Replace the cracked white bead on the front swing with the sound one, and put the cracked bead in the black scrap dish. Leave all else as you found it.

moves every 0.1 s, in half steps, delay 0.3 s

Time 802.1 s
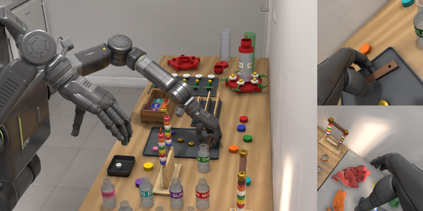C527 R467622457500600500598500481096t515488623i521606624m504606625r487607622l472604602e395622422 L538725606500600500403500524016t515470624i524438625m506438625r490460566l478461560e457647658

L497484501t501485496i499505498m499505497r500500497
L498458499i499507498m499506497r500500497l501500497
L494426494r500500497e489470509
L485404482r500500497l501499498e487458508
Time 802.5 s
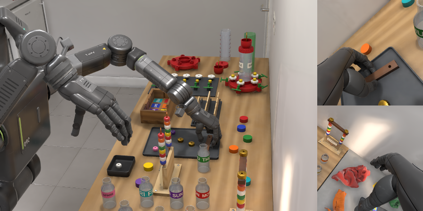C527 R467622457500600500598500481096t515488623i521606624m504606625r487607622l472604602e395622422 L538725606500600500403500524014t515468624i523439625m507439625r490460565l479461558e457647658

L474396470500498500500r500500497l500500498e487458506
L464400455e493462502
L459406447r500499497l500500498e493458496
L456406441
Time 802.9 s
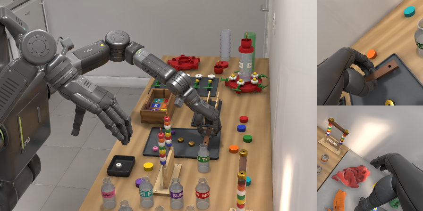C527 R467622457500600500598500481096t515488623i521606624m504606625r487607622l472604602e395622422 L537712604500600500403500523013t515468624i523439625m506439625r490460561l479461555e455642659

L454408441500498500500
L454408441r500499498l500499499
L452408440
L450410440e504450470
